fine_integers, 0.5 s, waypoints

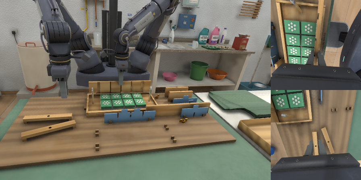R 502 -231 141, 0 0 -100, 100 1 0, 17. L 330 7 110, 0 0 -100, -100 -1 0, 12. Base. Camera 1114 -108 452, -87 22 -43, 21 98 7
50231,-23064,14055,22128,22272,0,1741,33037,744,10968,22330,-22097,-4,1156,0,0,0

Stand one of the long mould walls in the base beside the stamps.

50225,-23068,14055,22128,22273,3,1741,32875,678,10131,22329,-22101,-4,0,-1,9,0
